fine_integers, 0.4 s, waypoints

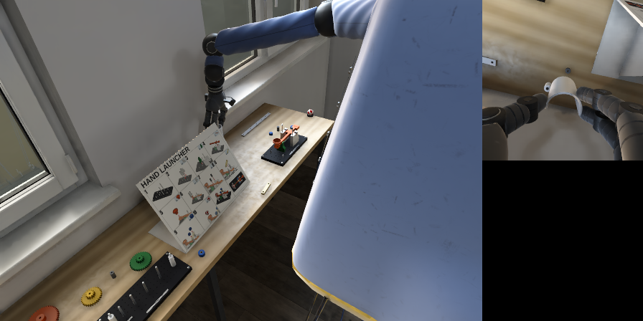R 853 -432 942, 10 0 -99, -19 98 -2, 42, tips 0 -32 176, 15 29 178, -15 35 178. Base. Camera 8 454 1701, 50 -61 -62, -81 -58 -8
85303,-43237,94227,-2956,30255,-217,4188,0,-3246,17610,1517,2877,17765,-1517,3507,17786,0,0,0

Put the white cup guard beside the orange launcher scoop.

79954,-48736,97344,3287,29347,-584,2712,0,-1988,17258,1517,1906,17496,-1517,2425,17534,-2,-3,-3
